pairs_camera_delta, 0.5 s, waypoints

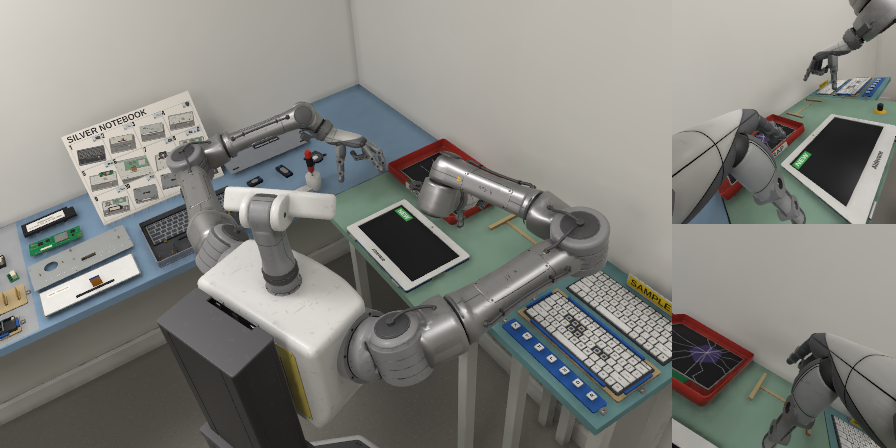R 356 -47 1525, 30 45 84, 74 -67 9, 73, tips 9 -10 133, 16 112 134, 7 47 80, -11 43 71. L 72 -146 1717, 32 89 33, -95 26 19, 104, tips 9 10 133, 26 -111 135, 7 -113 136, -11 -44 71. Camera 1177, -13 -74 -66

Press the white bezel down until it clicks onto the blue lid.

done
